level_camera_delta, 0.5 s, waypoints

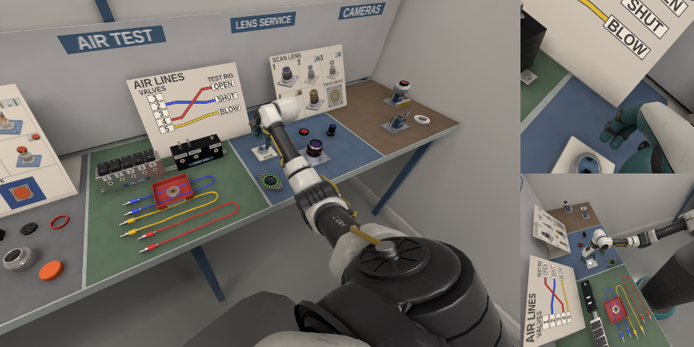R 17 537 677, -1 100 2, -46 -2 89, 50, tips 15 14 124, 24 79 125, 6 80 125, -10 40 66, -22 39 60. Base. Head -36 46. Camera 1477, 1 73 68, 100 -1 0

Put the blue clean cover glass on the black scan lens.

R500535501500500500504t500498500i500502500m500502500r500500499l501500499 B500500500
